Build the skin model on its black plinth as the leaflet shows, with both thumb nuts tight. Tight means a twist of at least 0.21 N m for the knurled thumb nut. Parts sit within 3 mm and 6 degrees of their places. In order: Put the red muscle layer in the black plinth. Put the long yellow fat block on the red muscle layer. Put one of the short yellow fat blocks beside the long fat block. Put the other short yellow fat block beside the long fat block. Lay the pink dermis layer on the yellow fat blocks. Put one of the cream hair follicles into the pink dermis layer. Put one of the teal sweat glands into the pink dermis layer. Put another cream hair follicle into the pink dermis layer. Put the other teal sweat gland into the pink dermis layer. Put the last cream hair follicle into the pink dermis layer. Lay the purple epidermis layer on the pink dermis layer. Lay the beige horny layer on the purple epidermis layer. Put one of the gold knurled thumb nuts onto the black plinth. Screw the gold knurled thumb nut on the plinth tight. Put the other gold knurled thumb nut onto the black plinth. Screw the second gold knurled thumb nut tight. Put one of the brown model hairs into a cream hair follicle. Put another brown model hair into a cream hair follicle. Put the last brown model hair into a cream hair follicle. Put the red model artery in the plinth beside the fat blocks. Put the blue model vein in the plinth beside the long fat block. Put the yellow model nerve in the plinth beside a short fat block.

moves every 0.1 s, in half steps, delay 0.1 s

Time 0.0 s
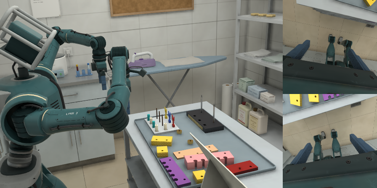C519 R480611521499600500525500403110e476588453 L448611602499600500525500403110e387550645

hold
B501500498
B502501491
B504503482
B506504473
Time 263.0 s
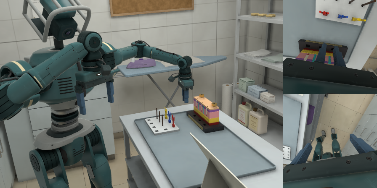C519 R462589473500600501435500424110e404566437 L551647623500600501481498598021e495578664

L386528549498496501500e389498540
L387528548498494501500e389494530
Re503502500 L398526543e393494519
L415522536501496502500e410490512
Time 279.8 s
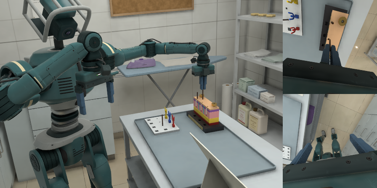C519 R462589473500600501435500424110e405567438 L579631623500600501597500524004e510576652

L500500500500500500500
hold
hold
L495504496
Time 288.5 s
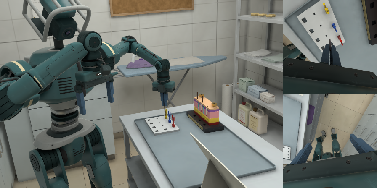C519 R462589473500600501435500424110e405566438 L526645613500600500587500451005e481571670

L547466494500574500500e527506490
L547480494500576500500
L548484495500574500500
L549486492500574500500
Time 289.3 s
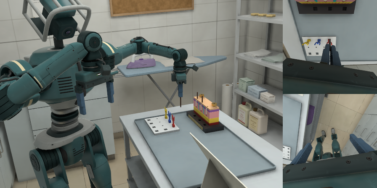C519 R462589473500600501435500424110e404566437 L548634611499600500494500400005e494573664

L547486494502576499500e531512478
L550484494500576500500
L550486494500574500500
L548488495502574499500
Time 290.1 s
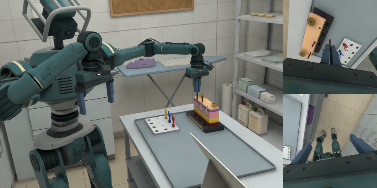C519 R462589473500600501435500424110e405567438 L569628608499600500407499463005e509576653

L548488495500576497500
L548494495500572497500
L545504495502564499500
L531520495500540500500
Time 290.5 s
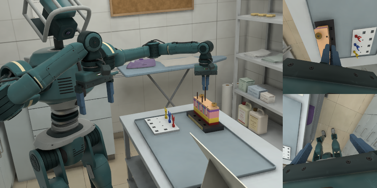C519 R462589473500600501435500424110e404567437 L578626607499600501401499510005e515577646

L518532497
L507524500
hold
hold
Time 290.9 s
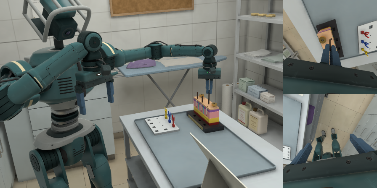C519 R462589473500600501435500424110e404567437 L583631606499600501404499528005e518578643

hold
L494504502
L491508504
L492510503
L497510502
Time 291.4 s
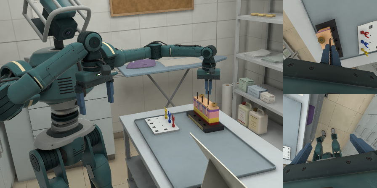C519 R462589473500600501435500424110e404567437 L582632607499600501404499528005e517578644

L498508501
hold
L500500500
L500498500502500499500
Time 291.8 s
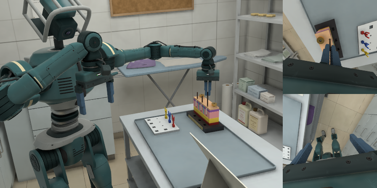C519 R462589473500600501435500424110e404567437 L581633607499600501404499528005e517578644

hold
L500500500
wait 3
L500502500
L500506500
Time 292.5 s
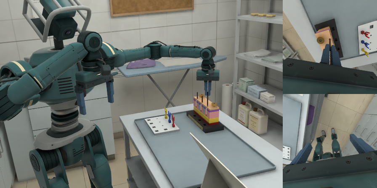C519 R462589473500600501435500424110e404567437 L581633607500600501404500528005e517578644

L500508500
L500506500
L500508500
L500510500
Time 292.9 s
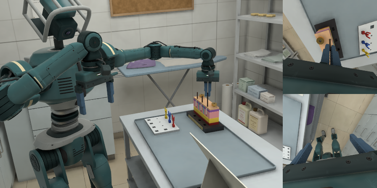C519 R462589473500600501435500424110e404567437 L581635607500600501404499528005e517578644

L500510500
L500510500
L500512500
L500512500
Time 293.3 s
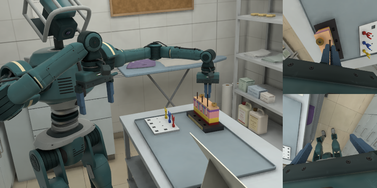C519 R462589473500600501435500424110e404567437 L581637607500600501404499528005e517579644

L500510500
L500510500
L500510500
L500510500
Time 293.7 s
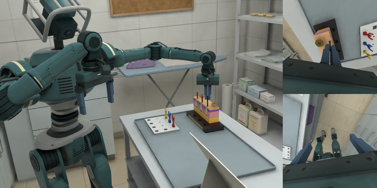C519 R462589473500600501435500424110e404567437 L581639607500600501404499528005e517579644

L502512499
L502512499
L500512500
L500510500
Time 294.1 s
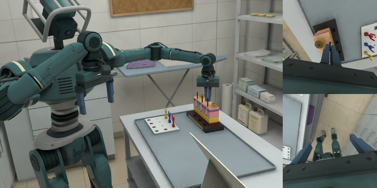C519 R462589473500600501435500424110e404567437 L581642607500600501404499528005e517579644

L500510500
L500510500
hold
L500502500
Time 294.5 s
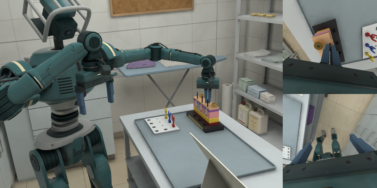C519 R462589473500600501435500424110e404567437 L581644607500600501404500528005e517580644

hold
hold
L500502500500500500514
hold
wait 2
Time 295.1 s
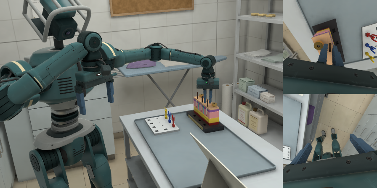C519 R462589473500600501435500424110e404567437 L581644607500600501404500528018e517580644

L500488500
L500470500
L490454500500506500500
L474446501500514500500
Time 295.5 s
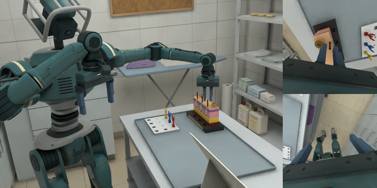C519 R462589473500600501435500424110e404567437 L581640607500600501404500528019e517579644

L451462503500530500525
L428492502498550501500
L412524504498560501500
L402548504500564500500
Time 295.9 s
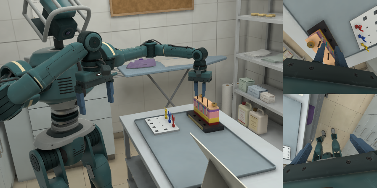C519 R462589473500600501435500424110e404567437 L569635607500600501416500554032e511577651

Re499500498 L401562502501566502500e449492542
L402566504500564503500e454496535
L414560503498558501500
L422554504500550503500
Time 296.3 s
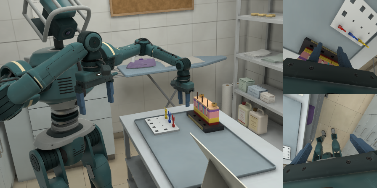C519 R462589473500600501435500424110e404566437 L548648608500600501450499587044e500574661

L441540500500538503500
L460528499500526500500
L477516502500516500500
L491506501
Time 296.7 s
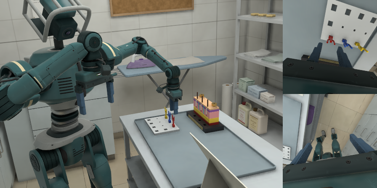C519 R462589473500600501435500424110e404566437 L536655608500600501474499597044e495572664

hold
hold
L500516500
L501532502
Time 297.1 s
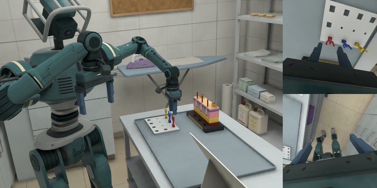C519 R462589473500600501435500424110e404566437 L536656608499600500476499597044e495572664

L501536502
L501530502
L498518501
hold
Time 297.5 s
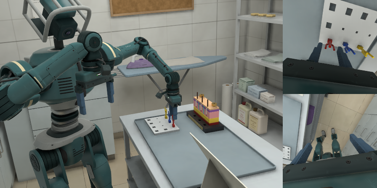C519 R462589473500600501435500424110e404566437 L535663609499600501476499597044e497573662

hold
L502500499500500500477
hold
hold
hold
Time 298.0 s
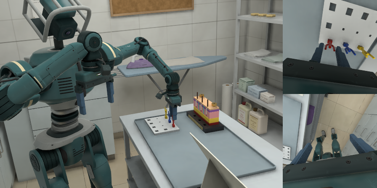C519 R462589473500600501435500424110e404566437 L536664609499600500476499597031e498573662

hold
hold
L500500500500500500492
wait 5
L501476502
L503452505500496500500
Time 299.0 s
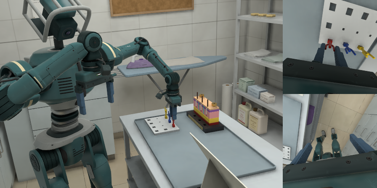C519 R462589473500600501435500424110e404566437 L536663609499600501476499597028e498573662

L510442507500480500500
L516448513500462500500
L520456515500442500500e486504508
L522462517500428500500e487506509
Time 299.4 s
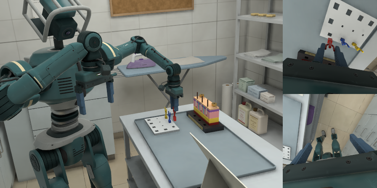C519 R462589473500600501435500424110e404566437 L538653610499600500462500592028e493571664

L522466517500422500500
L524470517498422501500
L524474520500422500500
L527472520500422500500
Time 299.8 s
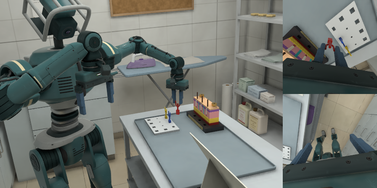C519 R462589473500600501435500424110e404566437 L544644614499600500414500551028e492572666

L526472519500424500500
L524472520500424500500e500506500
L526472519500422500500
L526470519500422500500
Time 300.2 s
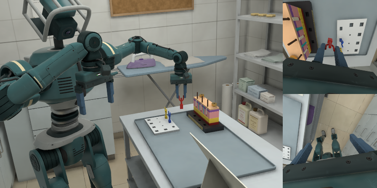C519 R462589473500600501435500424110e404566437 L549638619500600500400500495028e491572666

L526470519500422500500
L526472519500422500500
L526472519500422500500
L524472520500422500500
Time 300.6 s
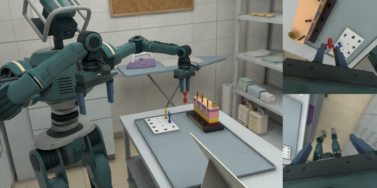C519 R462589473500600501435500424110e404566437 L554632622500600500416500446028e492572665

L527470520500422500500e511508495
L527472520501422502500
L524472520501422502500
L524472520500424500500
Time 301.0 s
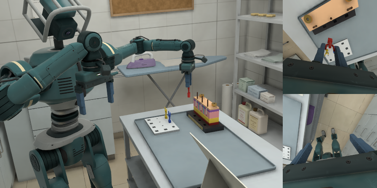C519 R462589473500600501435500424110e404567437 L560625627500600500467500406028e495573664

L527476520500422500500
L527486520500426500500
L522524517500454500500
L515562511502482499500
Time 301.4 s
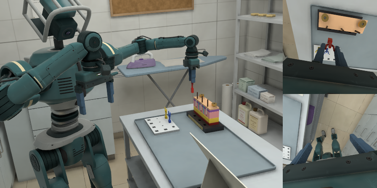C519 R462589473500600501435500424110e404566438 L566622631500600500520500402028e498573662

L509582506
L504590502
L500590500
L500584500
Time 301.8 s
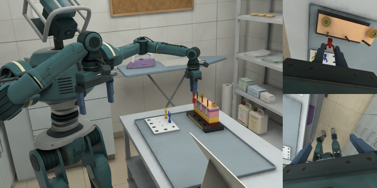C519 R462589473500600501435500424110e404566438 L567640633500600501524501403028e499573661

L500570500
L500550500
L500526500
L500508500
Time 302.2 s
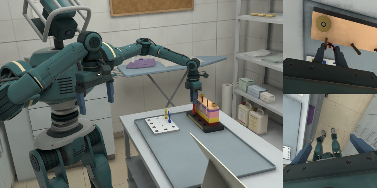C519 R462589473500600501435500424110e404566437 L567654633500600501524501403028e502574659

hold
hold
L506504498498500501500
L510510497
L509514499
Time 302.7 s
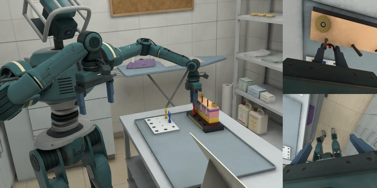C519 R462589473500600501435500424110e404566437 L568654632500600500524500403028e502574659

L503512500501500502500
hold
L498502501
hold
